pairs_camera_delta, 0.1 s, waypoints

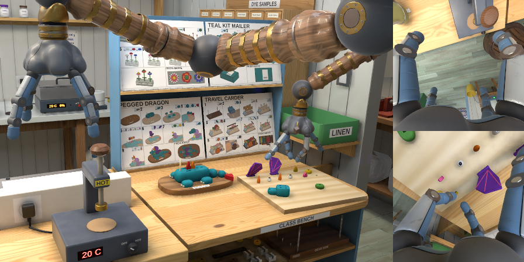R 411 108 1769, -5 96 27, -48 -26 84, 20, tips 0 -20 179, 144 0 160, 0 20 179, -146 0 158. L -308 -20 936, -4 97 25, 54 -20 82, 195, tips 0 110 179, 110 0 179, 0 -110 179, -110 0 179. Base. Camera 1490, 4 -97 -26

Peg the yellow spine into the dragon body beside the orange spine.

R: position x=+11 y=+6 z=+6 rotation rx=+0.2 ry=+0.2 rz=-0.1 grip=+1 thumb thumb_x=+0 thumb_y=+0 thumb_z=+0 index index_x=+3 index_y=+0 index_z=-3 middle middle_x=+0 middle_y=+0 middle_z=+0 ring ring_x=+0 ring_y=+0 ring_z=+0 | L: position x=+0 y=+0 z=+0 rotation rx=+0.1 ry=+0.0 rz=+0.1 | base forward=+0 left=+1 turn_left=+0.0
